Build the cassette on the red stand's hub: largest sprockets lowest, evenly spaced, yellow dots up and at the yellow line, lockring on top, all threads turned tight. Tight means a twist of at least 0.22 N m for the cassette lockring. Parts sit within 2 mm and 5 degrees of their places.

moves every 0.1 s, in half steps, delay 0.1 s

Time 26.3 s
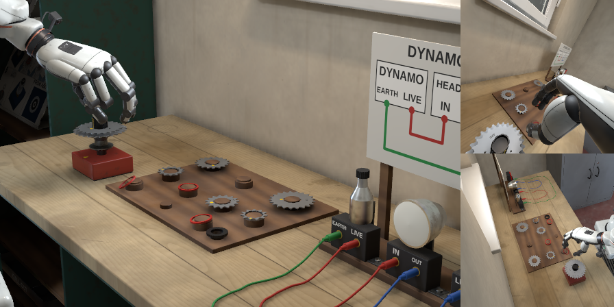C518 R436603642534593514585476452047t521532677i534601678m509600678r486557594l470556585e364523549

R502516487506534494500
R502516487506534494500
R502518487509534495500
R504518486509534495500
R504518486508532494500
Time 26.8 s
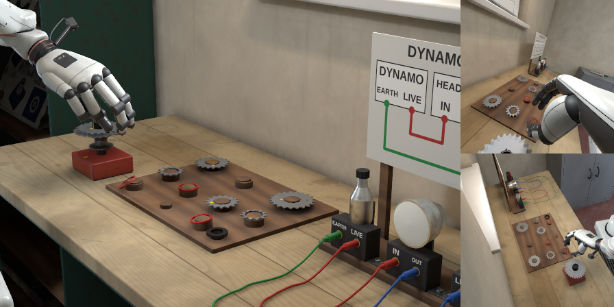C518 R437609639544590508560478423047t521532677i534600678m509601678r486557594l470556585e366524560

R502518487510532493500
R502518487511532494500
R504518486511534494500
R504520486510534493500
R501522486510532493500
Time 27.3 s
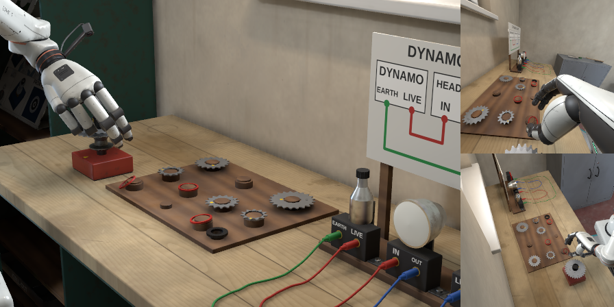C518 R439614635551586502531483407047t521532677i534600678m509601678r486557594l470556585e369525570

R503522485511532494500
R506522486511534494500
R504524486511532494500
R504528486509532495500
R504530486507526496500
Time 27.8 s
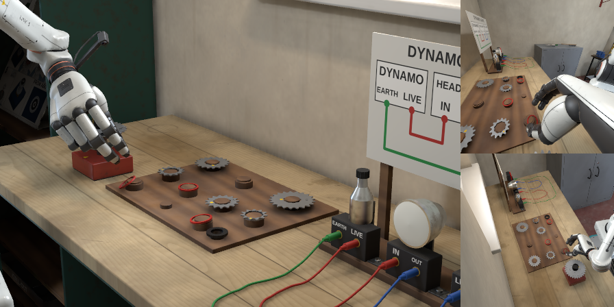C518 R440620632556583494503491400047t521532677i534600678m509601678r486557594l470556585e373528579

R503530489504516498500
R501520493502506499500
R500510496501502502500
hold
hold
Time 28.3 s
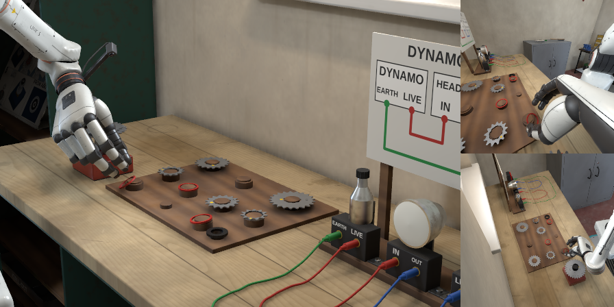C518 R440626629556582489488495401047t521532677i534600678m509601678r486557594l470556585e375530584

R496504497499500498500t500501500m500498499
R494512497498500496500t500507500i500495500m500493499
R492514498498500496500t500512500i500489500m500489500
R492514498496502497500
R494514497496502497500t501508498i499497499m500497499r499501499l500500499
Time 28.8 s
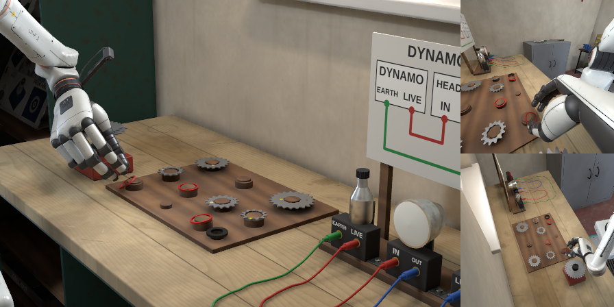C518 R439628629558581488488494401035t521538677i534595678m509594678r486557594l470556585e375531585

R498514496498500496500t500499500i500499500m500498500r499500500l500499500
R503512496499500498500t501504499i500498500m500497499
R505510497t502517495i499490498m500490497r500501497l501500497
R507510496t500499501i500500501m500500501r500501500l501500500
R507508496t500501500i500499500m500499500
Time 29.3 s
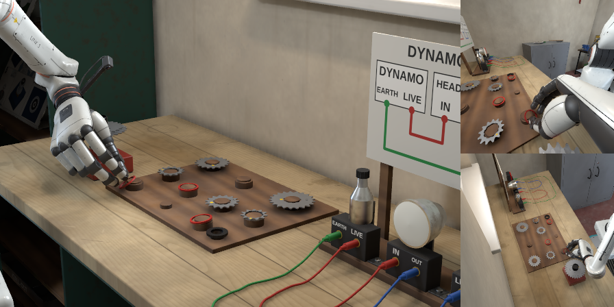C518 R440633629559579486487492401009t523554673i533585676m509584676r486557592l470555583e376532588

R505504497t499490503i501504501m500505502r500500502l500500502
hold
hold
hold
hold
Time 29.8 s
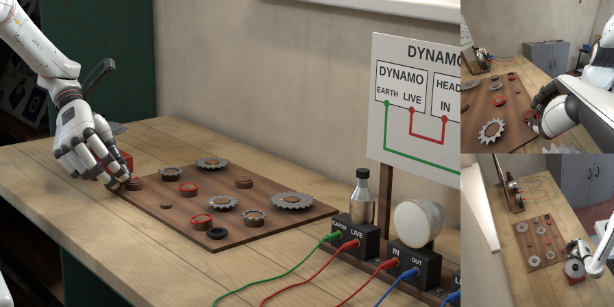C518 R440634629559579486487492401022t522545676i534589678m509588678r486557594l470555585e377532589

hold
R499500498
R500502496
hold
hold
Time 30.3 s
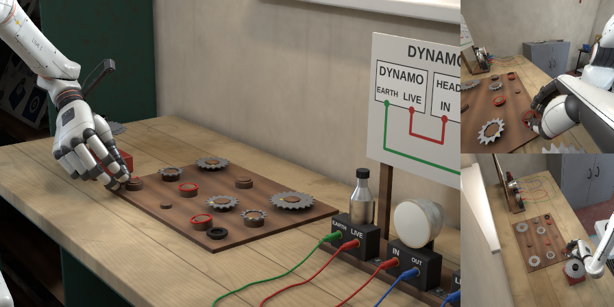C518 R440634628559579486487492401023t522545676i534589678m509588678r486557594l470555585e377532589

hold
R499500498
R501502497
hold
hold
R495486498500498500500t500499500m500501500
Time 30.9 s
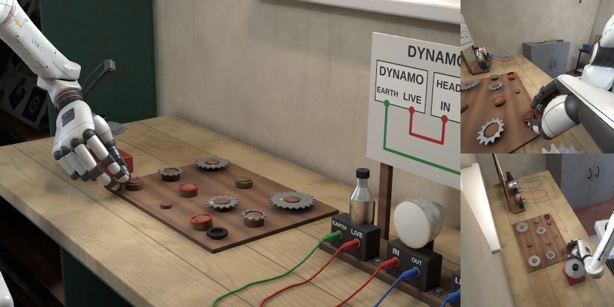C518 R440634628559579486487492401022t522545676i534589678m509588677r486557594l470555585e377532589

R493472499499496503500
R495470498498488508500m500501500
R502478499496480514500
R507482496496476518500
R509486495495474521500
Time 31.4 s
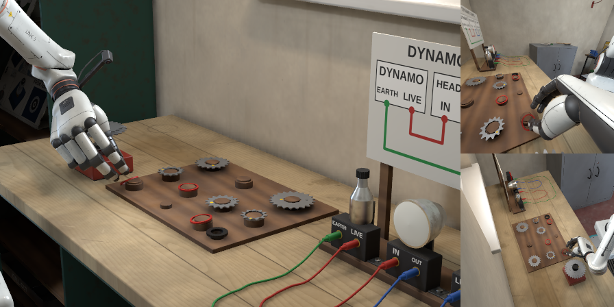C518 R439629629555583489497489401024t521544676i534589678m509589678r486557594l470555585e375530584

R510488497494474519500
R510490497494472519500
R511490499494472519500
R510490497496472518500
R512490496497472520500
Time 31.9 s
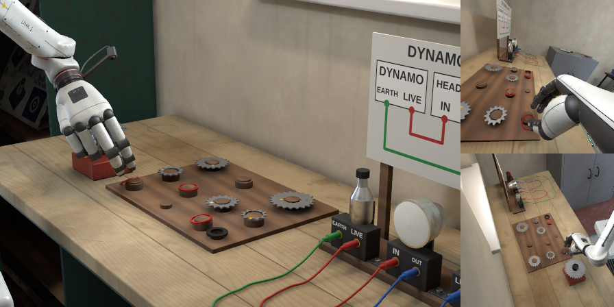C518 R442626629538592498528486405024t521544676i534589678m509589678r486557594l470555585e373527575

R512490496495474521500
R511490499494474519500
R512490501496474518500
R511490499496472518500
R512490498496472518500
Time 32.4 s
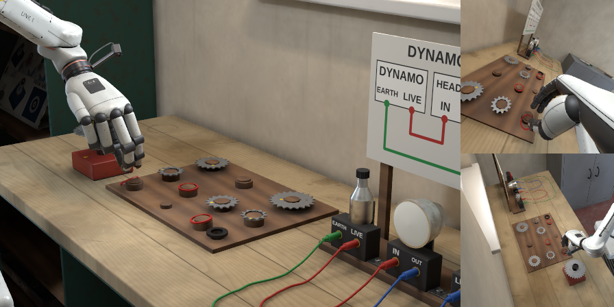C518 R443625629522598500552489415024t521544676i534589678m509589678r486557594l470555585e371525568

R511492499495472521500
R512492501496474518500
R509494500498482513500
R505494497498488508500
R502496499500492504500
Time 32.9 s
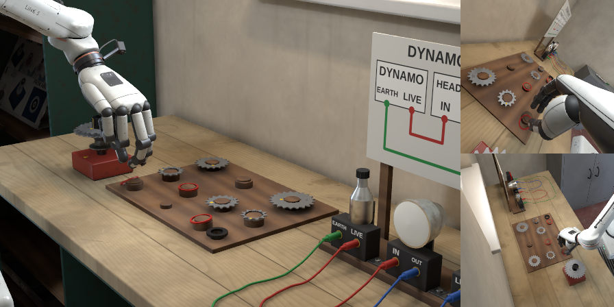C518 R446623629504600499572496430024t521544676i534589678m509589678r486557594l470555585e371524564

hold
R501500497500500500500
hold
hold
hold
R495510503500502500500i500501500
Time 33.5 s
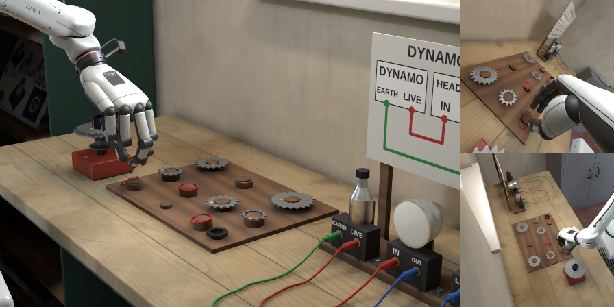C518 R446623629502600498574497433024t521544676i534589678m509589678r486557594l470555585e371524563

R490522507t501508498i499497499m500497499r500500498l501500498
R490528507500502500500t500501500i500499500m500498500r500500501l501500500
R491524505t500506499i499498500m500497499r500500499l500500499
R496516500t501516495i499493498m500493497r500501497l500501497
R499512498t499498501i500500501m500500501r500500501l500500501
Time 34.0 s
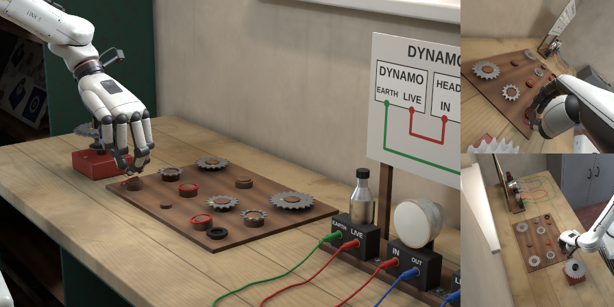C518 R444628631502600498573497432019t522547676i534587677m509587677r486557593l470555584e372525566

R499508498t500501500i500499500m500499500r500500501l501500501
R499506498t499489503i501504501m500504502r500500502
R499504498i501502501r500500501l500500501
Rt500493502
Rt500497501i501503502
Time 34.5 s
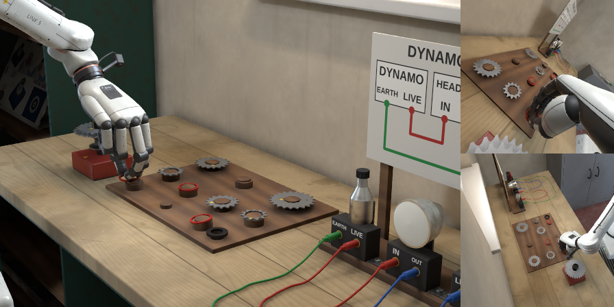C518 R444630631502600498573497432015t521549675i533585677m509586677r486557593l470556584e372525567

R501504497t500499500
Rt500504500i500500501m500498501
Rt500506500i500496500m500496500
R501504497i500496500m500495500
R501504497t500505500i500495500m500495500
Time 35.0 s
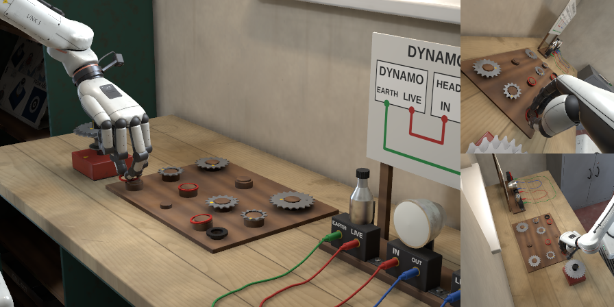C518 R444630631503600498573497432013t521549677i533583678m509584678r486557594l469555585e372525567

Rt500500499i500495500m500495500
Ri500495500m500495500
Ri500494500m500495500
Rt500501500i500495500m500495500
Rt501507499i499497499m500498499r500500499l501500499
